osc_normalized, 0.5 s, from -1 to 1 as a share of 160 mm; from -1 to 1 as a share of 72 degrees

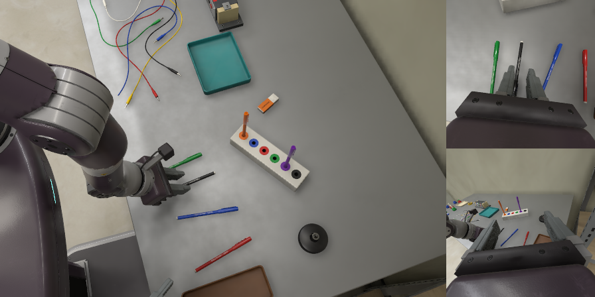R 312 -149 1065, 78 60 -18, 60 -80 -5, 94. L 335 125 868, 56 6 -82, 13 -99 2, 28. Camera 364 -160 1721, 10 37 -92, 96 -26 0

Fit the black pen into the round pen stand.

[0.000, 0.000, 0.000, 0.000, 0.000, 0.000, -1.00, 0.020, 0.031, -0.077, 0.008, -0.003, 0.008, 0.41]
